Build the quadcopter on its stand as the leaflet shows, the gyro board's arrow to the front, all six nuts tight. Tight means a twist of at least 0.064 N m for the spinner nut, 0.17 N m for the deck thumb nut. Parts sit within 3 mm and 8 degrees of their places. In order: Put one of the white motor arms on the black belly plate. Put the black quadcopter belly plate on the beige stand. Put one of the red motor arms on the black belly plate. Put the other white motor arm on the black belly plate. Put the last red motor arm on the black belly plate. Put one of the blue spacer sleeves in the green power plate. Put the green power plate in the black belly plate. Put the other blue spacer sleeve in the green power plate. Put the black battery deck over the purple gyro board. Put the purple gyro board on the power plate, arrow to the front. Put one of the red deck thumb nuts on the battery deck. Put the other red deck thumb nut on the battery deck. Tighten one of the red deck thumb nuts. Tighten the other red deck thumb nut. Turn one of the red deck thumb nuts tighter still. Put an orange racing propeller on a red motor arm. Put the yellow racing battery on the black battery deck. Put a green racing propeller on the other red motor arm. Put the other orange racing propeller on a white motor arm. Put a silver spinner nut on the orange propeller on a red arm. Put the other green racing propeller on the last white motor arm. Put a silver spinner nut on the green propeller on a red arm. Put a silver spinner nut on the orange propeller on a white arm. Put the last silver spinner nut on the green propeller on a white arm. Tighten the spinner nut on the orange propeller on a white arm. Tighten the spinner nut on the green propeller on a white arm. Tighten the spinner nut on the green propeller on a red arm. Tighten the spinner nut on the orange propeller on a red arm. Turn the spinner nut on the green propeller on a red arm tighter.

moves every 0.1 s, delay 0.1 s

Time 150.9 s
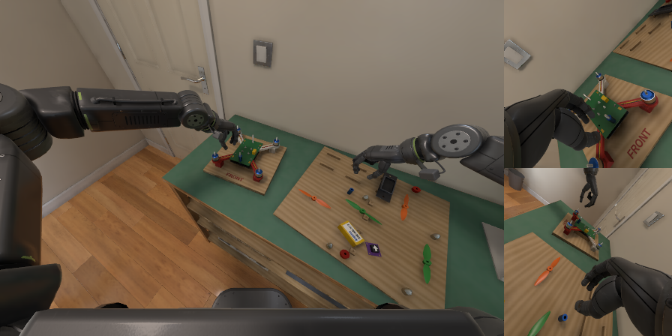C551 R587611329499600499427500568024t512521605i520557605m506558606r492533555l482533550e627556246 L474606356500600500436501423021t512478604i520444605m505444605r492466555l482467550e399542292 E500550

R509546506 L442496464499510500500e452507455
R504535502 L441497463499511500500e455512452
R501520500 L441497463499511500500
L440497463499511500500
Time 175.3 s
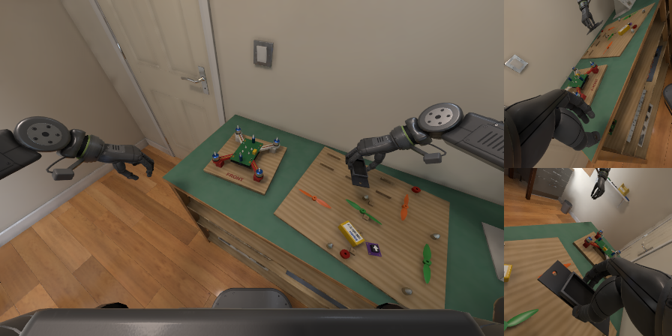C551 R580607333501600500404501528037t512513605i520562605m506562606r491536547l482535543e624555259 L419603322500600500414500450021t512478604i520444605m505444605r492466555l482467550e370557244 E500550

hold
hold
R500499499
B500500499
B500498494
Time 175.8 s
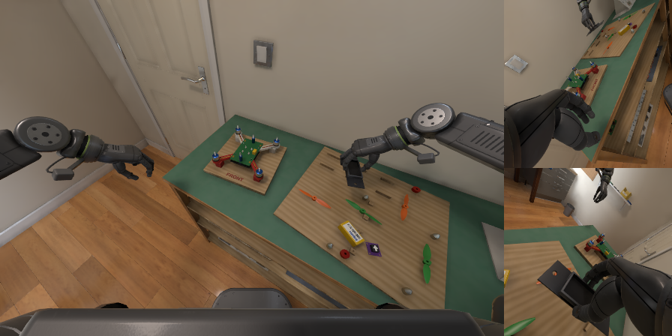C551 R579607333500600500404500526037t512513605i520562605m506562606r491536547l482535543e624555259 L418603322500600500414500450021t512478604i520444605m505444605r492466555l482467550e370557244 E500550

B499496483
B498493470
B498490458
B497487448
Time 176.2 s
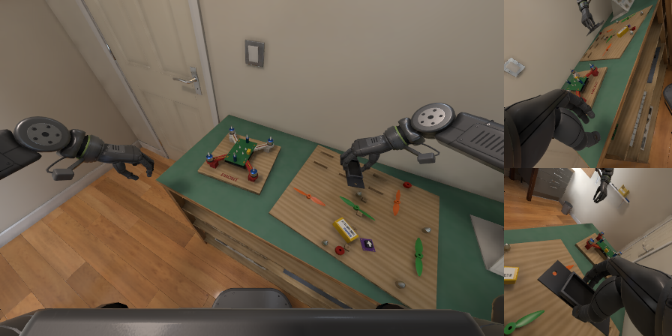C551 R579607333500600500404500526037t512513605i520562605m506562606r491536547l482535543e626555256 L419604322501600500414501450021t512478604i520444605m505444605r492466555l482467550e372557246 E500550

B497485440
B496483433
B496482427
B495481424
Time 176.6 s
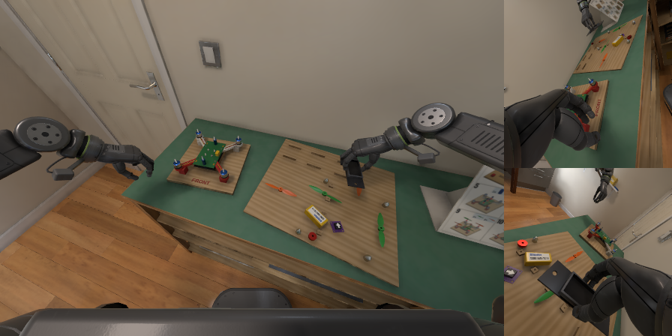C551 R579607332500600500404500526037t512513605i520562605m506562606r491536547l482535543e624555259 L419604322501600500414500450021t512478604i520444605m505444605r492466555l482467550e370557244 E500550

B495481423
B496481424
B496482428
Rt502515498 B496484434
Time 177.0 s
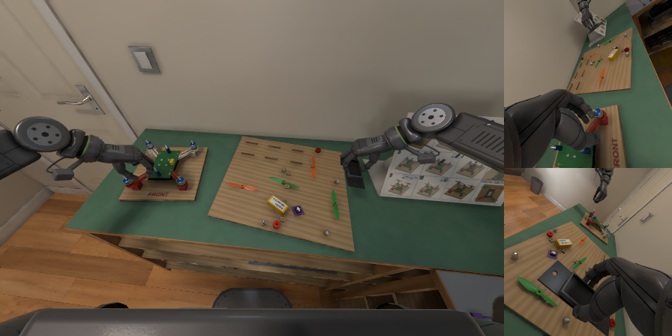C551 R578607333500600500404500526037t512513605i520562605m506562606r491536547l482535543e625555255 L418603322500600500414500450021t512478604i520444605m505444605r492466555l482467550e372557247 E500550

B496486441
B497487449
B498490460
B499493472
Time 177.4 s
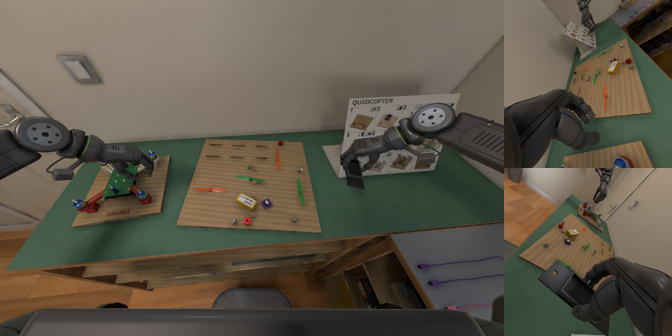C551 R578607333500600500404500526037t513513605i520562605m506562606r491536547l482535543e624555258 L418603322500600500414500450021t512478604i520444605m505444605r492466555l482467550e371557246 E500550

B499496485
hold
hold
hold
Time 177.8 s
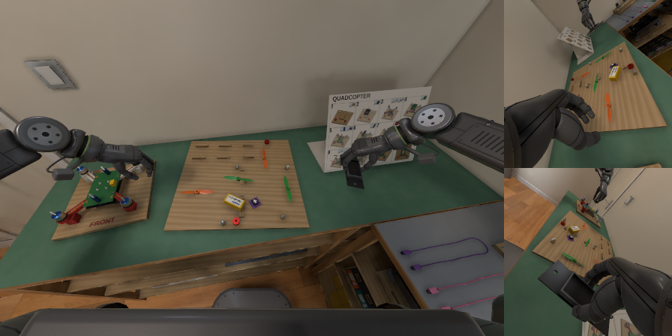C551 R578607333500600500404500526037t513513605i520562605m506562606r491536547l482535543e623555259 L418603322500600500414500450021t512478604i520444605m505444605r492466555l482467550e370557244 E500550

hold
L501499499
hold
hold
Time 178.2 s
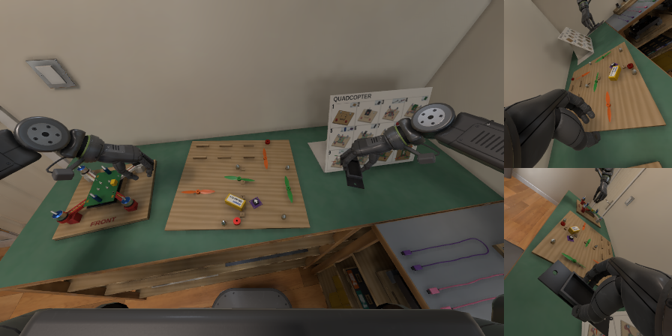C551 R578607333500600500404500526037t513513605i520562605m506562606r491536547l482535543e624555259 L418603322500600500414500450021t512478604i520444605m505444605r492466555l482467550e370557244 E500550

hold
R500498496500502500500 L509500499500505500500t500503500i500498500m500497500
R500497492500505500500 L521500499500511500500t500505500i500495500m500495500
R500495486500509500500 L537501498500520500500
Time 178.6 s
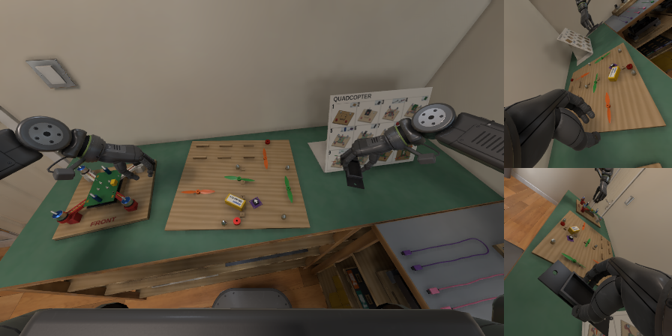C551 R579607331500600500405500530037t513513605i520562605m506562606r491536547l482535543e624555258 L423604322500600500410500457028t512481604i520441605m505440605r492466555l482467550e371556246 E500550

R500493481500512500500 L550502498500526500500
R500492478500514500500 L559502498500531500500
R499492478500514500500 L563502498500534500500e521487555
R499494482500512501500 L564502498500535499500e527487558
